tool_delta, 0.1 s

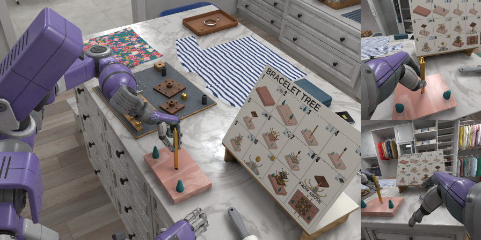R -5 863 612, 8 64 77, 88 -41 25, 96, tips 15 -12 123, 21 106 124, 4 106 125, -13 107 122. L -18 874 910, 29 85 -43, -84 1 -54, 0, tips 15 -34 124, 17 -55 126, 6 -45 63, -10 -43 56. Base. Camera 1904, 0 64 77, 100 0 0

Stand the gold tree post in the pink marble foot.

R500500500t500500500i500500500m500500500r500500500 L497500504500500500501t502490497i502510496m500500500r500500500 B500500500
